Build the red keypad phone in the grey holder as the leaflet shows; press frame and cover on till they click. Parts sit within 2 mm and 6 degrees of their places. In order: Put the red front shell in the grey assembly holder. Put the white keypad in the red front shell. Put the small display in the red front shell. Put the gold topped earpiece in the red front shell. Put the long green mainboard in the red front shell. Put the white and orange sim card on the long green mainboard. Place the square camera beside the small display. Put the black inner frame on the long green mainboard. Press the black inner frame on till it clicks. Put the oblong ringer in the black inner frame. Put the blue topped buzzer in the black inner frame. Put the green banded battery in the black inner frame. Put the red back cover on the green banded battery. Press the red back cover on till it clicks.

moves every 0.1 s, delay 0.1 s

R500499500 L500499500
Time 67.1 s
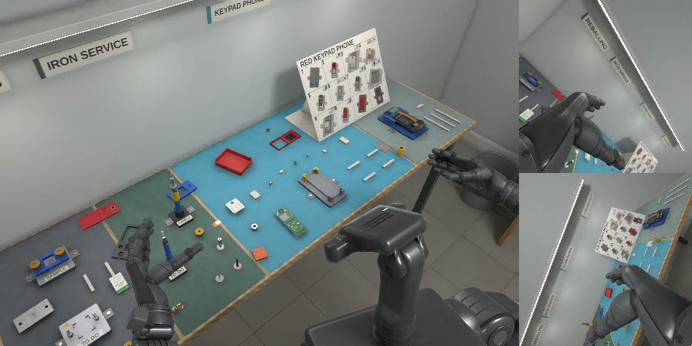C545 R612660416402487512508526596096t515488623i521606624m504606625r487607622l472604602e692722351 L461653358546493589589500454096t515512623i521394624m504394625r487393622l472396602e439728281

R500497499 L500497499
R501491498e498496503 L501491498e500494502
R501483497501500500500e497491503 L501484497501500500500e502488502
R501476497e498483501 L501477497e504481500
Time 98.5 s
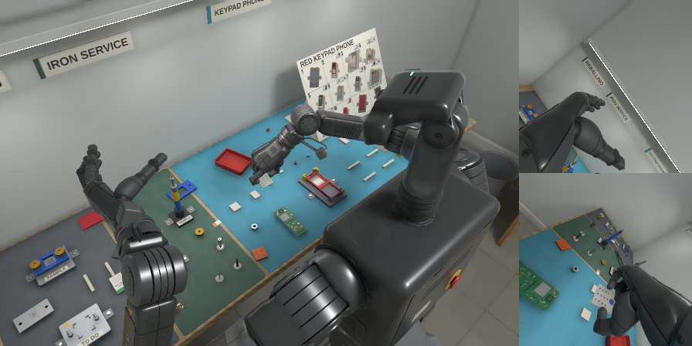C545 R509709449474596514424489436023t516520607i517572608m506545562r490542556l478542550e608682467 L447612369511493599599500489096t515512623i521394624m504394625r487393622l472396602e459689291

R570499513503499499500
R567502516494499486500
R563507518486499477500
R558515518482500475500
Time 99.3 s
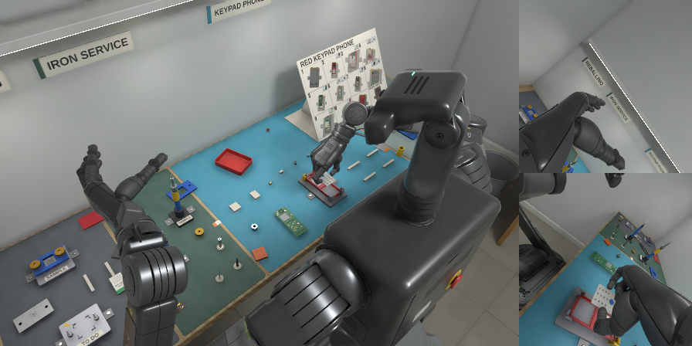C545 R556720458501600494424497435023t516520607i517572608m506545562r490542556l478542550e646673462 L447612369511493599599500489096t515512623i521394624m504394625r487393622l472396602e459689291

R509525502
R504517501
R501508500
R500503500
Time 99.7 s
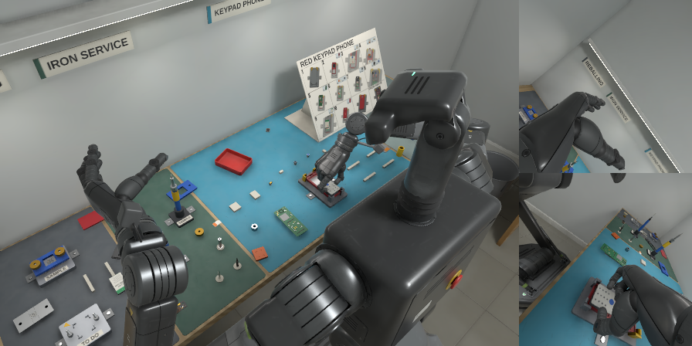C545 R560730459502600493424497435023t516520607i517572608m506545562r490542556l478542550e648675460 L447611369511493599599500489096t515512623i521394624m504394625r487393622l472396602e459689291

hold
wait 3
R498500501
hold
hold
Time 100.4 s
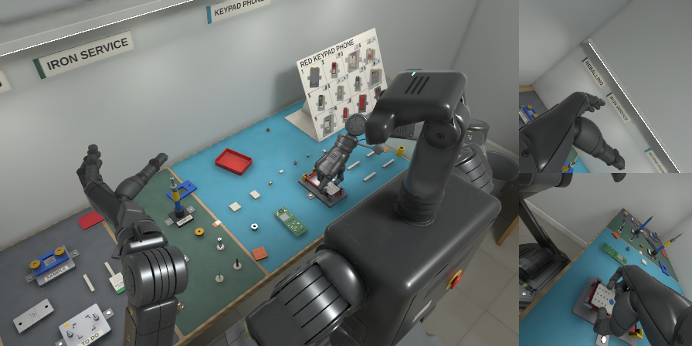C545 R559730459502600493424497435023t516520607i517572608m506545562r490542556l478542550e648675460 L447611369511493599599500489096t515512623i521394624m504394625r487393622l472396602e459689291

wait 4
R501499500500500499500
R501499499501500499500
R501501499501500499500
hold
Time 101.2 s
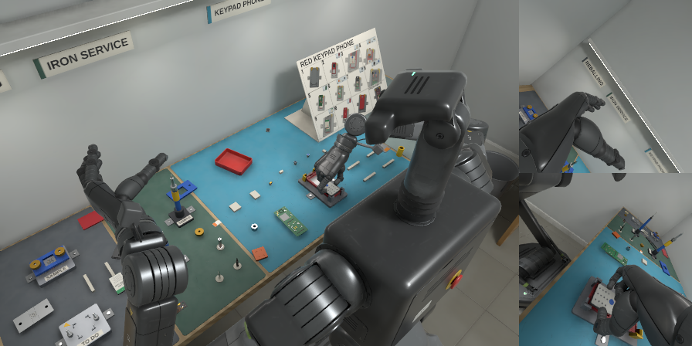C545 R559730459503600494424498435023t516520607i517572608m506545562r490542556l478542550e648675460 L447612369511493599599500489096t515512623i521394624m504394625r487393622l472396602e459689291

R500502500
R500501500
R500501500
hold
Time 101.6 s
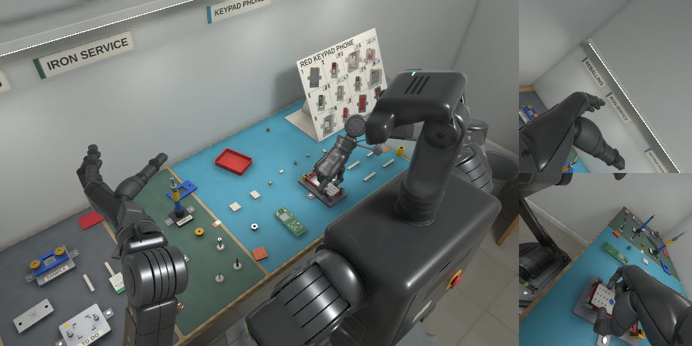C545 R559731459503600494424499435023t516520607i517572608m506545562r490542556l478542550e648675460 L447612369511493599599500489096t515512623i521394624m504394625r487393622l472396602e459689291

hold
hold
R500499501
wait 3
Rt500503499i500497499
Rt499500500i500499500
Rt500499500i500501500
Rt500498500i500502500
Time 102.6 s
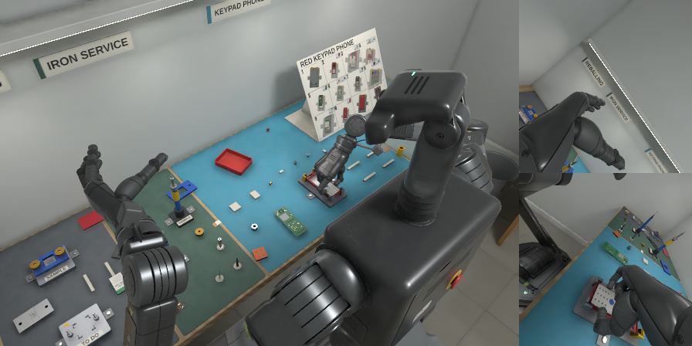C545 R559731459503600494424499435023t516520607i517572608m506545562r490542556l478542550e648675460 L447612369511493599599500489096t515512623i521394624m504394625r487393622l472396602e459689291

Rt500497500i500504500m500500501
Rm500499505r500498503l500499501
Rm500498507r500498506l501498505
Rm500499507l501497505
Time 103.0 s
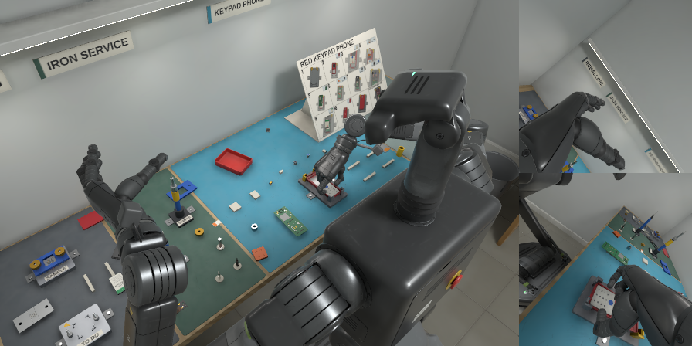C545 R559731459503600494424499435028t516517607i517576608m506544564r490542557l478542551e648675460 L447612369511493599599500489096t515512623i521394624m504394625r487393622l472396602e459689291

R499494501m500500506l501499506
R498484502m500501504r500500502
R496476505m500500503r500500502l500500503e497491505
R494473508r500500502
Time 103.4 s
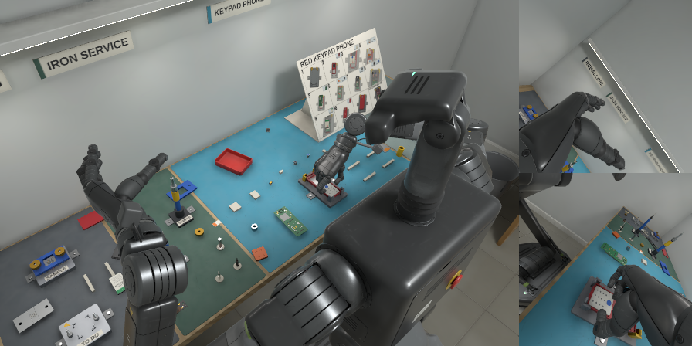C545 R559728459503600494424499435028t516517607i517576608m506543573r490540562l479539558e647675460 L447612369511493599599500489096t515512623i521394624m504394625r487393622l472396602e459689291

R494478508m500500501r500500502
R495487505r500500502l500500501
hold
hold
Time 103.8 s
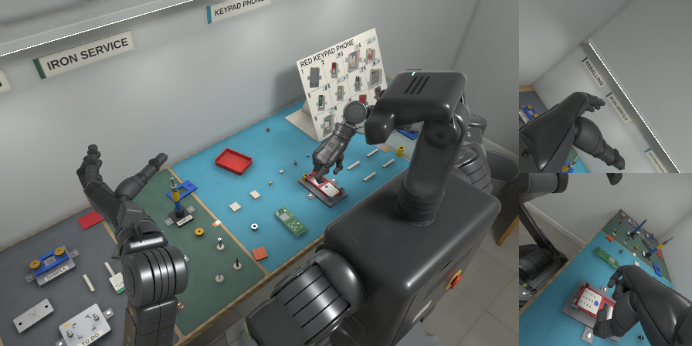C545 R557720462503600494424499435028t516517607i517576608m506543574r490540565l479539559e645672462 L447612369511493599599500489096t515512623i521394624m504394625r487393622l472396602e459689291

hold
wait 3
Rt504502501i499503501m500500501
Rt526515503i499518507m499499515r500499507l501500501
Rt546535497i502541504m498529545r498507532l500500514
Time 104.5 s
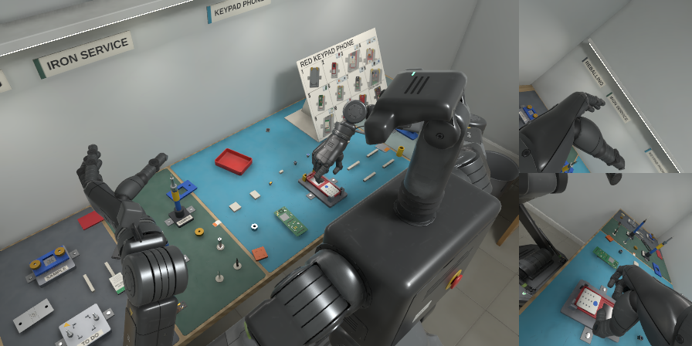C545 R557720462503600494424499435028t519518608i516579609m506543576r490540566l478539560e645672462 L447612369511493599599500489096t515512623i521394624m504394625r487393622l472396602e459689291

Rt546553483i505555491m498582543r494547553l492522540
Rt524561470i509540487m499601512r489591532l482564536
Rt497553468i509523485m500573484r491591498l481581506
Rt484533480i506509492m501529483r500556478l488554488
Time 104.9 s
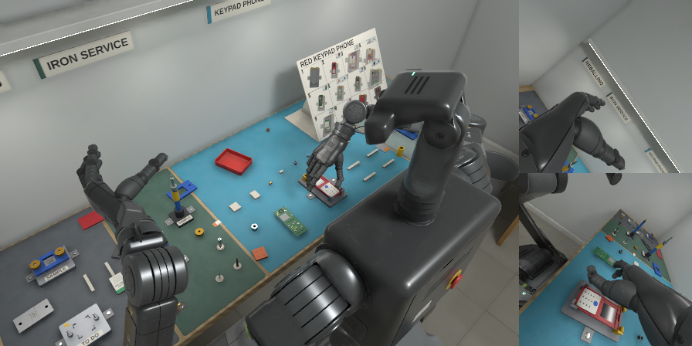C545 R557720462503600494424499436040t573580588i523636604m504633619r481609620l466582605e645672462 L447612369511493599599500489096t515512623i521394624m504394625r487393622l472396602e459689291

Rt487513493i501501500m500505495l498518489
Rt495496505i494477519m499478513r503496503
Rt494479512i491445530m499431514r503451520l502483510
Rt484465512i492421521m501405480r506410500l511441508
